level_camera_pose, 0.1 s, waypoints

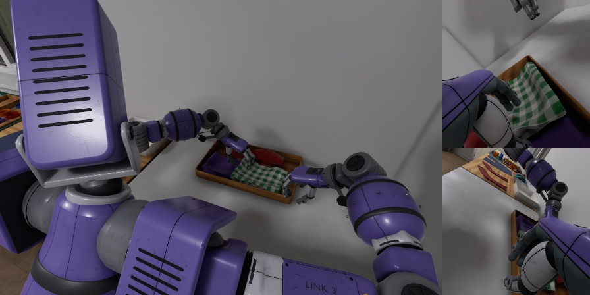R 204 554 463, -13 99 11, -76 -17 63, 22, tips 15 28 124, 24 65 125, 6 66 125, -10 40 66. L 59 633 706, 17 98 -8, -90 19 40, 56, tips 15 -11 124, 23 -82 126, 6 -82 125, -10 -40 66. Base. Camera 1468, -2 61 79, 100 3 0
R551638366487599511424483563022t500500500i500500500m500500500r500500500 L515658426517598492410519540056t500500500i500500500m500500500r500500500 B500500500

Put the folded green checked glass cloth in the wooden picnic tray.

Ri500501500 L514658427518598492411519540055t500500501i501500500m500501500 B499500500
